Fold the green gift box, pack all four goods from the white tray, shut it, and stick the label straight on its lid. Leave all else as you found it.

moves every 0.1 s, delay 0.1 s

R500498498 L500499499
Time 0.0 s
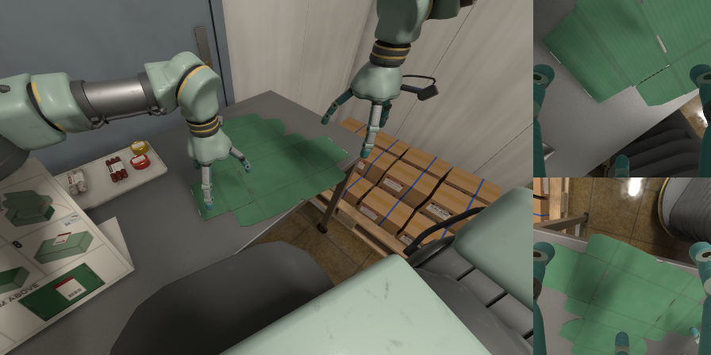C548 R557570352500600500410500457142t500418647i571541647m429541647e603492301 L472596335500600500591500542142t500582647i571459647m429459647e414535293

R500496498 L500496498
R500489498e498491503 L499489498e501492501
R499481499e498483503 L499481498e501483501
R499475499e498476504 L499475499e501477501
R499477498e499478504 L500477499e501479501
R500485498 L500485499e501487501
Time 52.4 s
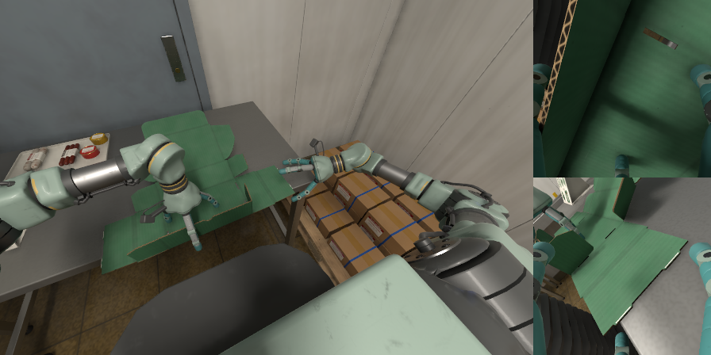C548 R519625363406535495528584545142t500418647i570541646m429541646e615595309 L450629321504599490401505513142t500582646i572459646m429459647e393565282

R484452514489497500500 L500508497i498502501
R477456526482497500500 L500508498
R469466536475497499500 L499508499
R463475541470498498500 L499509499
R458484543465500496500m501499501 Li499501501
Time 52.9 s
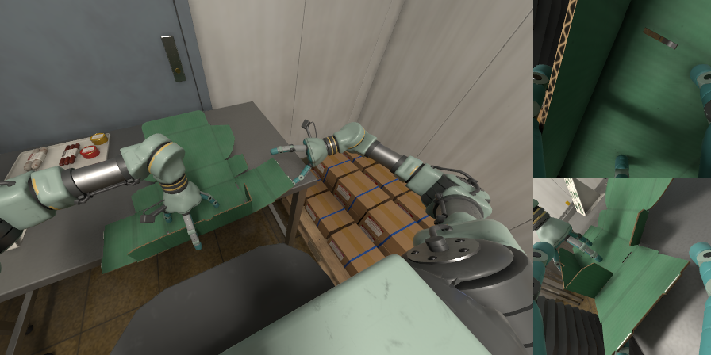C548 R511610370407532484527592529142t500418647i570541646m428542646e603593324 L450629322504599490401506513142t500582646i570459647m430459647e393565282

R455491541462502494500
R455497538462503494500m503497502
R456502533465504494500 Lm509506505
R458505529468504495500 Li499502501
R459506523472503496500m503497502 Lm509506504
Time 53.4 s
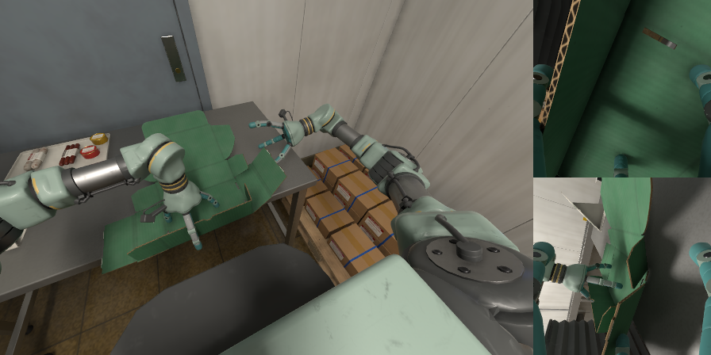C548 R495607385408527471533592481142t500418647i570541646m428542646e576590340 L450629322504599490401506513142t500582647i571459647m430458648e393565282

R460504513476501499500m503496502 Lm508506503
R459502501480499502500
R459501489484498504500 Lt500494503m508507503
R459499482488497506500 Lm507507503
R462499480492497506500 Lm507507502
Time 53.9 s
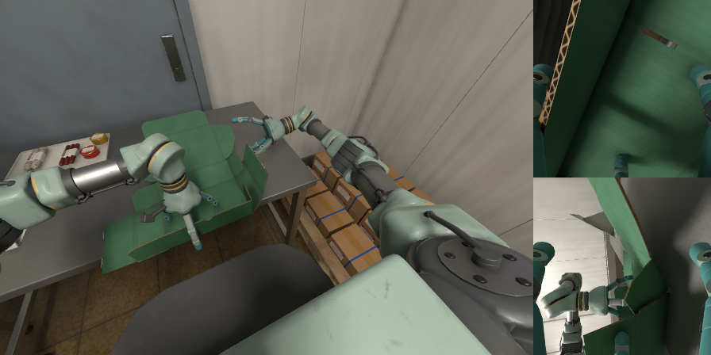C548 R479608388409517463534583455142t500418647i570541646m429540647e556589344 L450629322504599490401506513142t500582647i571459647m430458647e394565282

R466498482497497507500m503498501 Lt500494502i499501500
R470497484506497509500
R475495487511497511500m502500500 Lt500495502m507506503
R483496491511498509500
Rm502501500
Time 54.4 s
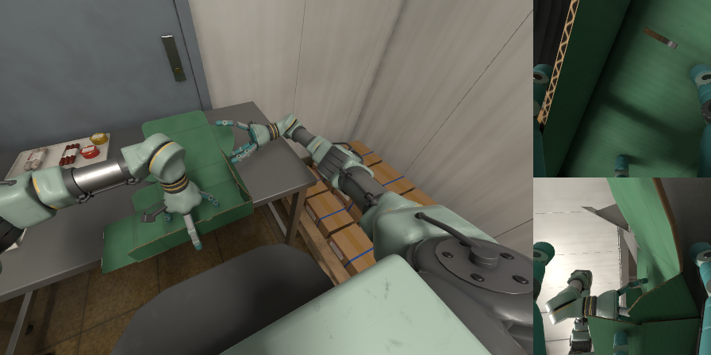C548 R467607381410507458526587458142t500418647i570541646m429538647e549592343 L450629322504599490401505513142t500582647i571460647m430459646e394565282

Rm502502500 Li499500500
R496500499 Lt500495501i499500500m506506503
Rm504503501
Rm504504501
Lt500496502i500500501
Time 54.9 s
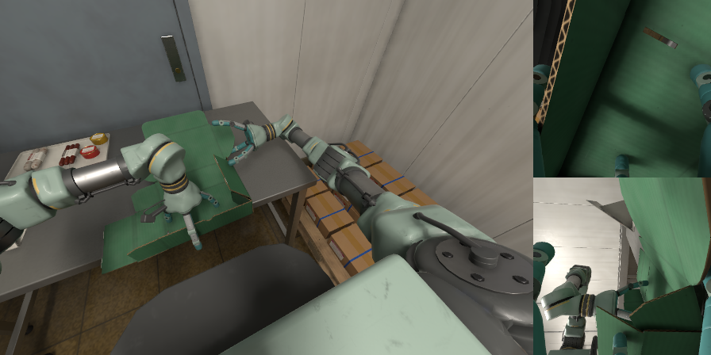C548 R466606381410505457524589461142t500418647i571541646m427539646e548592343 L450629322504599490401506513142t500582646i570459646m430459646e394565282

Rm505504501 Lm506506504
Rt500501500i499499500m506503501
R501497493508501503500t500509500i491495501m511497501
R506490484518499509500t500512500i498499501m512495501
R510486477525499513500t500511500i502501500m513495501
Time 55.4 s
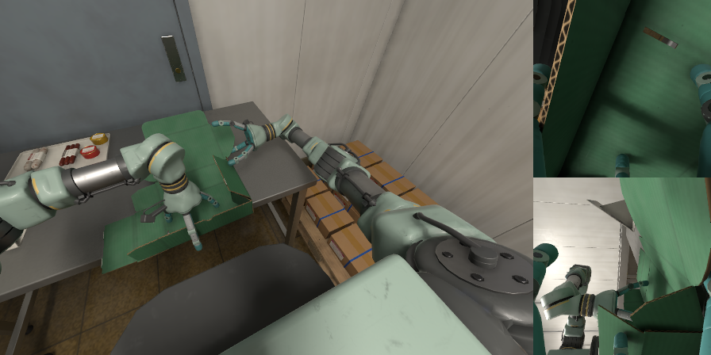C548 R466606379410505457522591466136t500427647i566539647m432537646e551593342 L450629322504599490401506514142t500583647i572458646m430460647e394565282

R512485473526499514500t500507500m512496501 Li498502501m506505502
R512486471524500512500t500505500m506500500 Lt500496501
R513487469521500511500t500497500i495496502m503502500 L498509499i497502501m505504502
R513489468519501509500t500503502i482489505m512496501
R513492468517501508500t500515503i469481506m524489500
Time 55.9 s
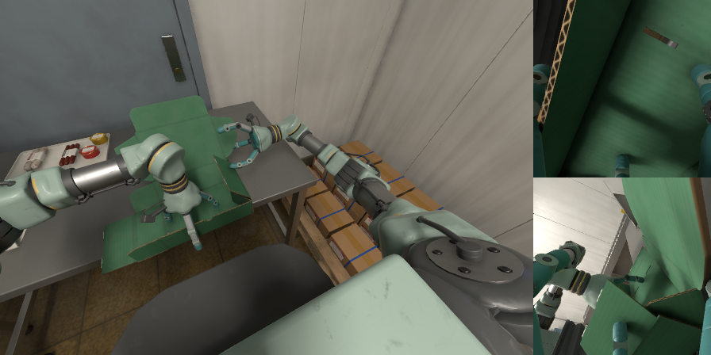C548 R472600369410504457507600495118t500432648i566539648m449527647e566600337 L450629322504599490401506514142t500583646i571459647m430459647e393565282

R513494468514500507500t500523501i463478503m529485497
R513495468512500506500m520490498 Li499501501
R511498471508499503500t500488497i511505494m475516499
R506502476505498500500i522512493m462523500
R500506482506499495500i523513492m459525496
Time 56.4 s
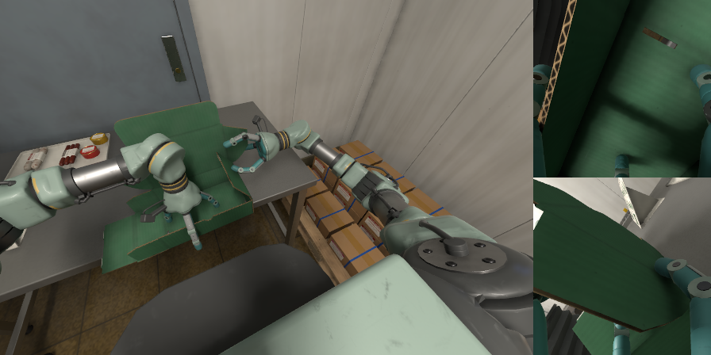C548 R477599358409505458500599511097t500440648i551529648m456524648e577605331 L450629322504599490401506514142t500582646i571459647m429459647e393565282

R495508487511501492500i512508495m470519493 Lm505504502
R494509491514503491500i502502499m479516493
R496510494515503492500i496499502 Li499501501
R499511497509500493500i494498503m490512496 Lm504504502
R501510500501496493500i493497503m492511496
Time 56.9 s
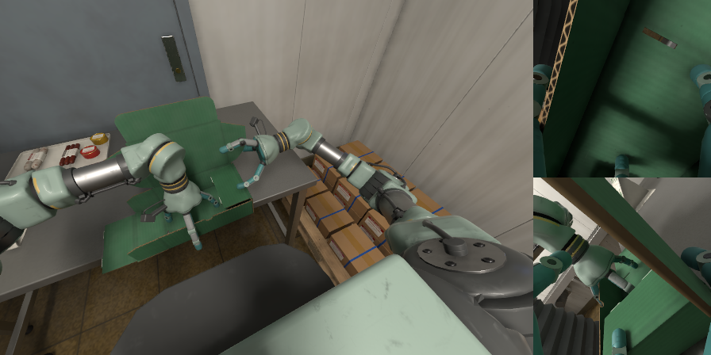C548 R476601355410519461510596525123t500435647i562535645m435531645e580602332 L450629322504599490401506514142t500582646i571459647m429459647e394565283

R502510502497494493500i492497503m493511497 Li499502501
Ri492497502m494512497
Ri492498501m495512497
Ri492499501m497515497 Li498502501
Rm498516497
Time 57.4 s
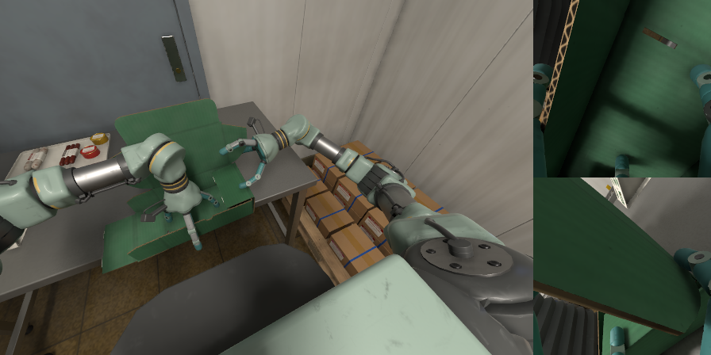C548 R476603355413522456514597522117t500435647i558531647m437529646e578600334 L450629322504599490401506514142t500582646i572459647m429459647e394565283

Ri493500501m499516498
R500505500501500500500m498514498 L499506499497499499500
R500505500500500500500m499515498 L497497500497494499500i499501500
R501506501499500501500i493501500m500515498 L496484500497490499500t500496502
Rm501515498 L496466499
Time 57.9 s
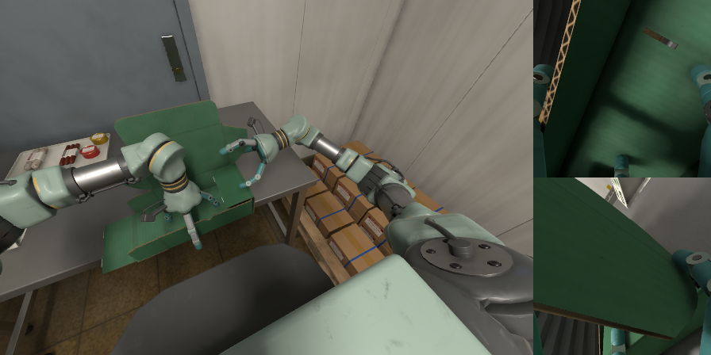C548 R476603355413522456514597520116t500435647i556531647m438530646e578600333 L449628322505599489401506510142t500580647i570460647m431460647e394565282

Ri494502500m502515498 L498449497499494499500t500499500m501503501
Rm503515499 L501439497t500502499i501499500m498498499
Ri495503500m504516499 L505442499t500503498m497497498
Ri496503500m505516499 L515458507t500503499m497497498
Rm505516499 L524478513m498498499
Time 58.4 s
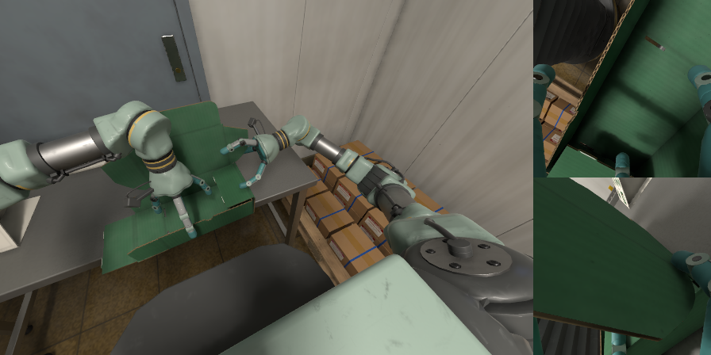C548 R477603355413521455513597519115t500435647i556532646m439530646e579600333 L450608322506599488400507504142t500581647i571459647m430460647e394552283

R500504500i495503501m506517499 L525499514
Ri495503501m506517499 L519513512
R500503501m507518498 L511523507
Rm507518498 L505526504
R500503500 L504527503
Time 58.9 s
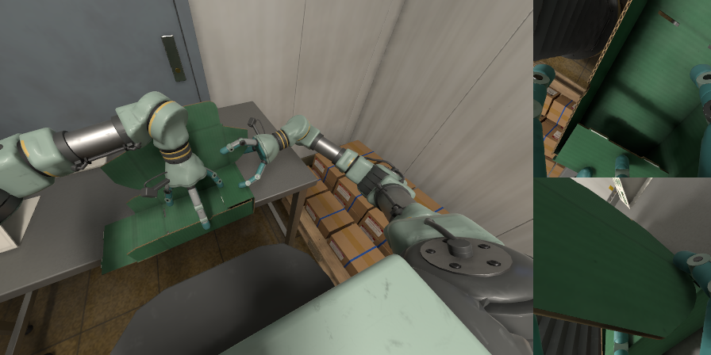C548 R477602355413520455513597518114t500435647i556534647m443533647e579600333 L457612326506599488400507504142t500582647i571459647m429459647e400555288

R500503500 L505525503
Ri495500500m505516497 L505519503
hold
hold
Ri495498501 Lm499501500
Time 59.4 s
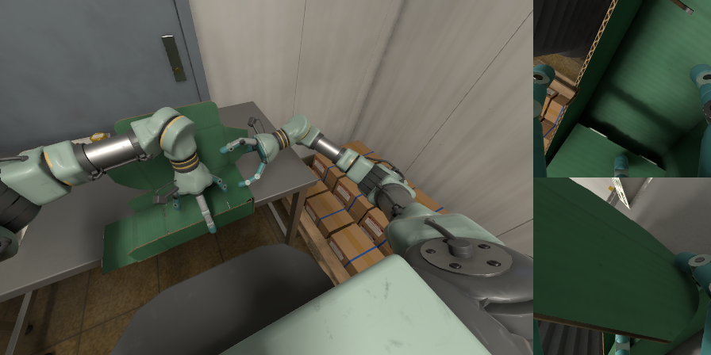C548 R477602355413521455514597518114t500435647i556535646m445533647e579600333 L459618327507599489400508505142t500582647i571459647m430458647e401559289

Rm502516498
Ri496498501m504513498
R501502503499499501500t500509500i499498500m509498500 L499500499m499501500
R501498506493498503500t500512500i500498500m510494500 L498498498
R503496510490492504500t500510500i500499500m510493500 L497497498m499501500
R506494512491483504500t500506500m510492500 L497495498
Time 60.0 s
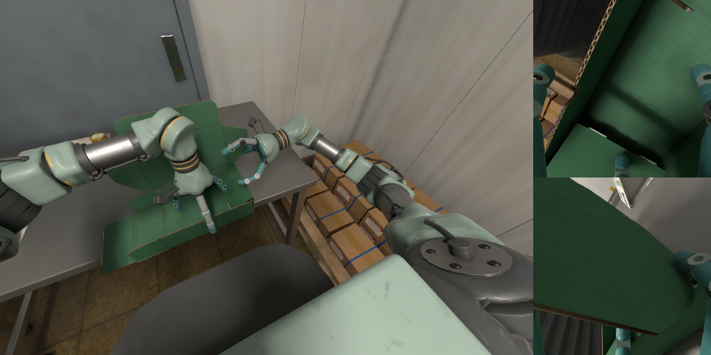C548 R477602356414516453512598513100t500446647i558533646m454528647e577600333 L459618327507599488400507505142t500582647i571459647m429459647e401559288

R508500513495477504500m510493500 Lm498501500
R509508512500475504500t500504500m510494500
R508518510505481505500t500505500m510494500
R505528505511491506500t500506500m504497500 L500500499
R502531499513502506500t500510500m504497500 L502502499500499500500
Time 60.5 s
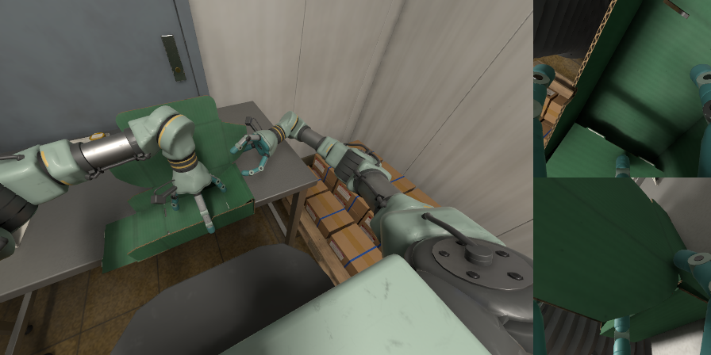C548 R481606360429512431502599515084t500453647i557533647m468519647e561592341 L458617327507599488400507505142t500582647i571459647m428460647e401558288

R499530496511511504500t500512500m503498500 L505505499500498500500
R497523496508513501500t500504500i498499500m502505501 L508508500500496501500m500499499
R496517499505509500500t500506499i486492501m510507500 L511509501499493501500
R495506501t500514495i473485498m519495493 L514510501499489502500m500497499
R495502501502500501500t500524492i464479494m529486486 L515509500499487502500m499496499
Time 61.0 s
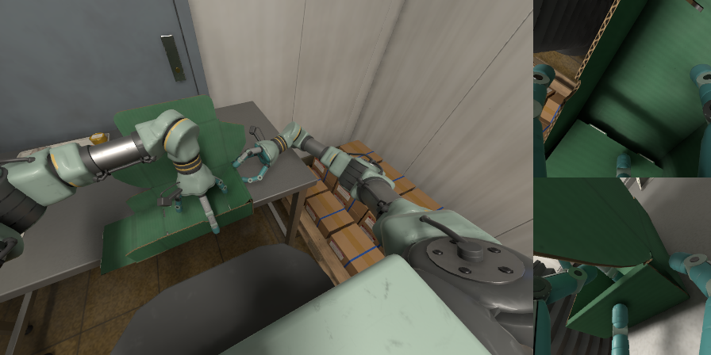C548 R480615360421516440501597525057t500467645i546526647m478512644e566598337 L461620327506599488400506498142t500582647i571459647m430461647e403561289

R496500501503499501500t500521492i469482492m527485485 L516509500499485502500
R497499501503498501500t500515495i477487492m520489491 L516508501499485502500m497497499
R498500501503498500500t500482507i502501503m470518513 L516507502499484502500m497497498
R497500501503497501500t500475509i507504505m461523516 L515506504499484502500
R497500501503497501500t500477507i509505505m454527513 L514505505499485502500m496496498
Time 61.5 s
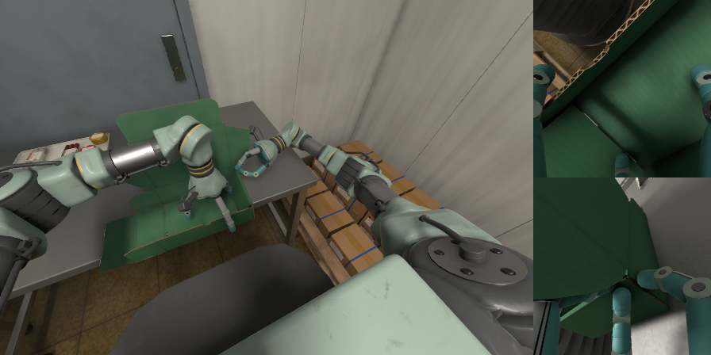C548 R479616362422517439499596528039t500470646i527515646m482510644e563597339 L467624328506599488403503477142t500582647i571459647m431460647e408565292

R496500501504497501500t500495500i504502501m467520503 L513504505499486501500
R496500502504497500500t500504499i501500500m480512500 L512502506499488501500
R497500502504496501500t500505498i499499499m494503499 L511500506499489501500
R497500501503497501500t500503499m509495500 L511499508499491501500m499498499
Rt500501500m514492500 L510498509500494501500i500499499
